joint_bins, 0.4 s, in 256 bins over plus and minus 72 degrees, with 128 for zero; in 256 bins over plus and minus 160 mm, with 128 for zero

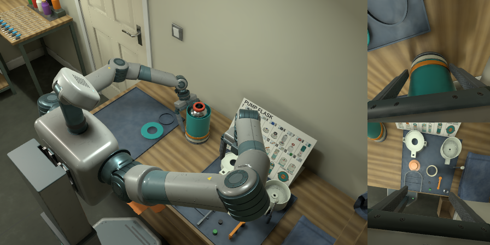R joints -12 124 15 123 119 -72 37, 436 -417 389, 0 0 -100, 0 -100 0, 128. L joints 78 21 -102 64 111 -56 116, 710 46 62, -5 -44 -90, 99 -13 0, 126. Torso joints 784. Base. Camera -221 -744 1393, 50 46 -73, 69 -72 1

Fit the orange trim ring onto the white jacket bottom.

128 128 128 128 128 128 128 255 127 128 128 127 128 128 127 238 128 128 128 128
